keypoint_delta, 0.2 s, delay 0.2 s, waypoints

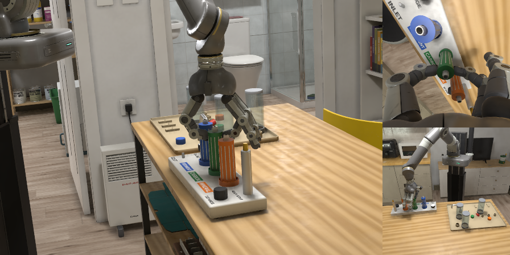R 30 415 1487, 1 100 1, 98 -1 -20, 29, tips 0 -29 157, 30 95 176, 0 24 159, -30 98 176. Base. Camera 534, -2 25 97, 100 7 0

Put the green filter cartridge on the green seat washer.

R501501501495500499503500498t500498500i500500500m500502500r500501500 B500500500
